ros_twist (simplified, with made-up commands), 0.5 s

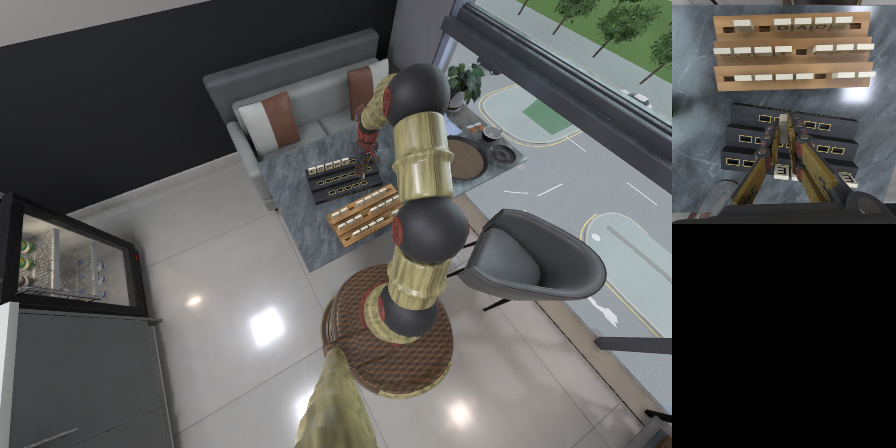R 628 -149 187, 0 0 -100, -21 98 0, 11. Base. Camera 37 170 1017, 41 -14 -90, -31 -95 0

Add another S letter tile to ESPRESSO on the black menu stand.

twist: {linear: {x: 0.197, y: -0.027, z: -0.010}, angular: {x: 0.00, y: 0.00, z: -1.99}}
gripper: {position: 0.008}
cmd_vel: {linear: {x: 0.000, y: 0.000}, angular: {z: 0.000}}
